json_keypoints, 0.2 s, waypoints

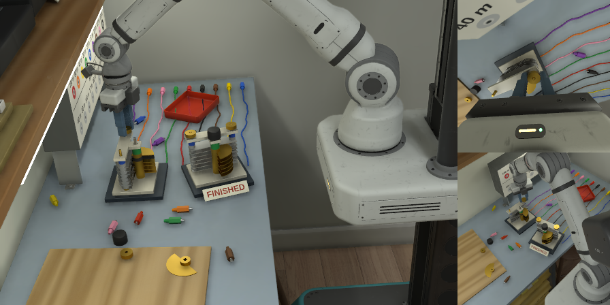R 644 -134 138, 0 0 -100, -39 -92 0, 26. Base. Camera 374 1312 924, 1 -85 -52, -100 3 -6
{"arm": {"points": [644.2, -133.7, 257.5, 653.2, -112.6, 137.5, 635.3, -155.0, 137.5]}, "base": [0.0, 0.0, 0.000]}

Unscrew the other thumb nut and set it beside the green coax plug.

{"arm": {"points": [644.1, -132.8, 257.2, 661.3, -107.6, 137.2, 627.0, -158.0, 137.3]}}
